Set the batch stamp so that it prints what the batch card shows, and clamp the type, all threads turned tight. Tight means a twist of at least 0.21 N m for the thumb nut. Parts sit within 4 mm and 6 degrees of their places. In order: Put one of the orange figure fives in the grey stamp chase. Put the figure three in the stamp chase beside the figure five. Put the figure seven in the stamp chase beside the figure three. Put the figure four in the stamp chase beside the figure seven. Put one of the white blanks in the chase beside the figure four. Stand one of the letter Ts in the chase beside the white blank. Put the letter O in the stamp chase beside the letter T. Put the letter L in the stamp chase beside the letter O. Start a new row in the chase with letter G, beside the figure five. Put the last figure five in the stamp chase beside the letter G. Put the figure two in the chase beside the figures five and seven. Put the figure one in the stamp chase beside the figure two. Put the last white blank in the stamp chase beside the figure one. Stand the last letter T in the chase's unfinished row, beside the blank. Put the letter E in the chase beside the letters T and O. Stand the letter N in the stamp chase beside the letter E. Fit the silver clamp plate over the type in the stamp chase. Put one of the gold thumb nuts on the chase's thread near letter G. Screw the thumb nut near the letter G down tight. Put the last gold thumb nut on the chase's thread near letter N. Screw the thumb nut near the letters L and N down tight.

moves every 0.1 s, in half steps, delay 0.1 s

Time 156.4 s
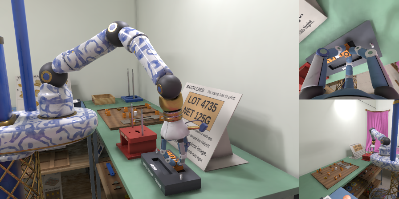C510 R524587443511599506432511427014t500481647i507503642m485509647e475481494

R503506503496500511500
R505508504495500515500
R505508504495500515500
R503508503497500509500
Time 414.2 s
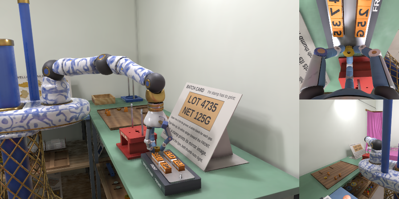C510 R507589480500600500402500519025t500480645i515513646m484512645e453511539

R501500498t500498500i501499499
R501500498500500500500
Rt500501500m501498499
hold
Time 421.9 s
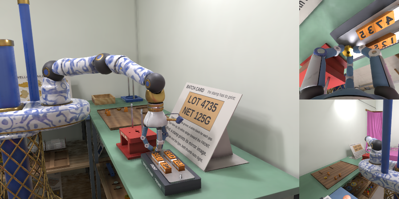C510 R507589480499600500418500443021t500479645i514510644m487511644e452511538

R504498499498608499500
R504498499498602499500
R503498497499564497500
R503498497499522497500
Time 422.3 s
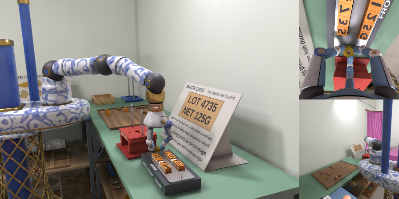C510 R507589480500600500401499514022t500480644i513512644m486512644e453511539

Ri477483483m522482484
hold
Rt500515493i482487488m517486489
Rt500505498i494495497m506495497
Rt500499500i501500500m500501500
R503498497500500500500t500499500i501500500m499500500
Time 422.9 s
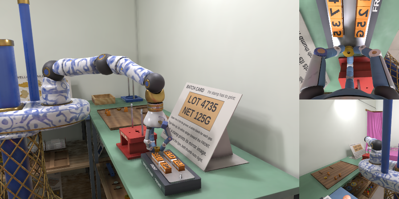C510 R507589480500600500402500519023t500479645i514512645m485513644e453511539

Rt500498500i501500500m499500500
hold
hold
Rt500501500m501498499
R502500501500492500500i501499499m502498499
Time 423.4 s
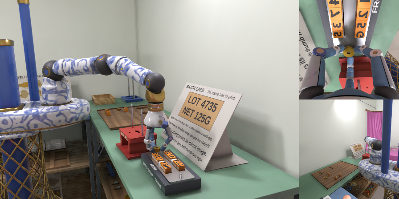C510 R507589480500600500402500519028t500477645i515514645m483515645e453511538

R502500501500454500500
R500500500500414500500m502497499
R500500500500394500500
R499500497500390500500i499498499m504499498e498498499
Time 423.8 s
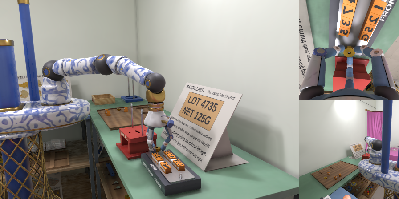C510 R508589480500600500403500476028t500478645i517513644m481512645e452510538

R499500497500390500500
R500500500499392502500i499500500m505501498
R501500498499392502500m506501498
R501500498502390501500
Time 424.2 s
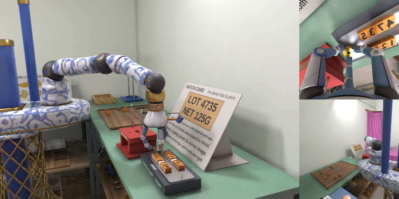C510 R507589480500600500443500418027t500478645i516512644m481511644e452510538

R500500500502390501500t500501499m505500499
R500498500500392500500
R500498500500392500500e501498503
R500500500502390501500t500496501i504498502m495500502
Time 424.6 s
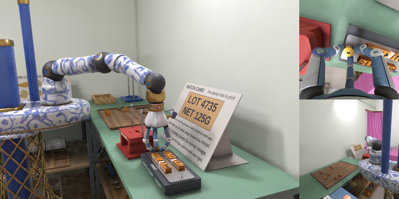C510 R508589480500600500531499405027t500477645i516513644m485513644e452509537

R500500500501390503500t500496502i502497503m493500503
R500500500500398500500t500502500i499496500m500496500
R501500503500438500500t500513495i485490491m515489492
R499498502500486500500t500523489i474485482m527483483
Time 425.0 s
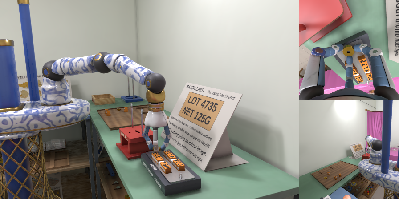C510 R508589480500600500585500447031t500474646i518511646m481513646e451508536

R498498499500542500500m523486486
R498498499500586500500t500514494i483489490m515490491
R499496502500606500500t500515494i482488489m516489491
R499498502500608500500t500517492i479486486m519487488
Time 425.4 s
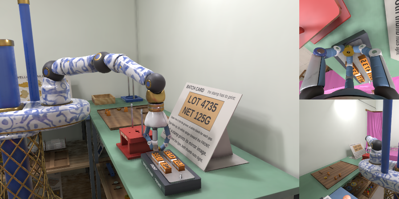C510 R507589480500600500563500422022t500479645i515510645m486510644e451509536

R499498502498608499500t500520490i476485483m522485485
R500498500498610499500t500521489i475484482m523484483
R502498501499610497500
R502496501499610497500
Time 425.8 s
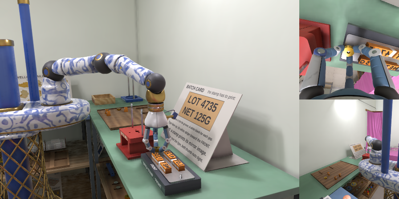C510 R507589480499600500486500401022t500479645i515510644m486510644e452510537

R502496501498610499500
R504496501498608499500
R504496499499608497500i477483483
R504496499499610497500e507510505
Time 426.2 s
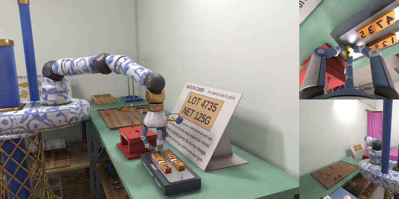C510 R507589480499600500424499435021t500479645i514510644m485510644e452510538

R504496499498610499500
R505496498498600499500
R503496497498562499500
R503496497498524499500
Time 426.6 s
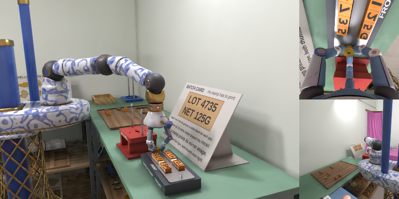C510 R507589481500600500401500514022t500480645i514511645m486511644e453512539

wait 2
Rt500515493i482486488m518487488
Rt500505498i493495497m507495497
Rt500499500i501500500m500500501
Rt500499500i501500500m499500500
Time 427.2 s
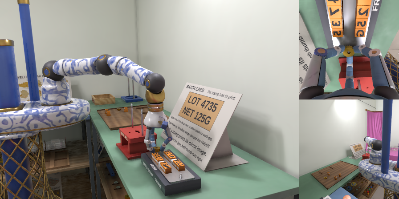C510 R507589481500600500402500519023t500480645i515511645m485511644e453512539

Rt500498500i501500499m499500499
Rt500498500i501500499
hold
Rt500501500i501500500
Rt500501500
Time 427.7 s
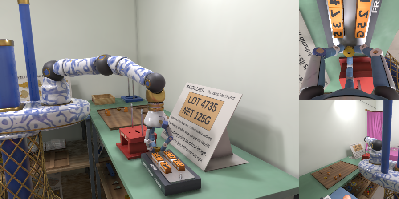C510 R507589480500600500402500519028t500478645i517512645m482513645e453512539

Rm502498499
R500500500500492500500
R500500500500454500500
R501500498500414500500
R501498498502394501500m503498499
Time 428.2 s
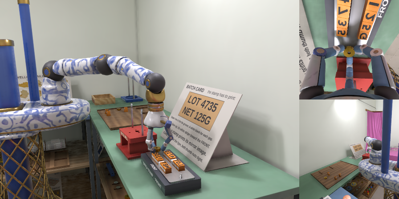C510 R507589480500600500400500495028t500478645i517513645m482512645e453511539

R500500500502392501500
R498500499500390500500
R499500497500390500500m505500498
R501500498500392500500m506501498e499500497
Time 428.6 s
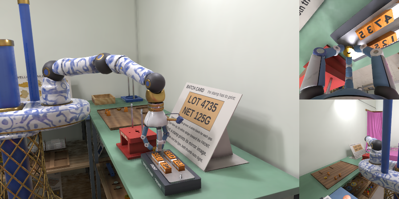C510 R507589480500600500435500424028t500478645i517513645m481511645e452510538

R500500500500392500500
R499500502499390502500
R500498500499390502500
R501500498502390501500t500501499
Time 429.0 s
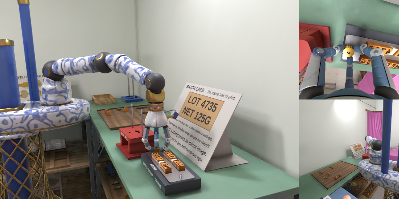C510 R507589480500600499511499401028t500477645i517513645m483512644e452509537

R500500500502392501500t500497502i502499502m497501502
R500500500500392500500t500497501i497496501m495501502
R500500500500398500500i493494501
R500498500499436502500t500505499i496497498m503496499e502504501
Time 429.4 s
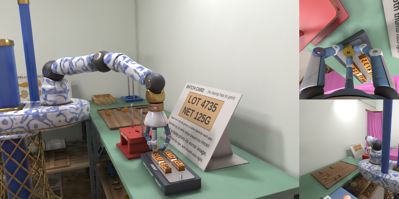C510 R508589480501600500580499440031t500474646i517511647m480513646e451508536

R498498499499484502500t500515495i486491491m517489492
R497500501500540500500t500523489i476484481m527484483
R498500499500582500500i476484482m523487486
R500498500500600500500t500516492i480486486m516489490
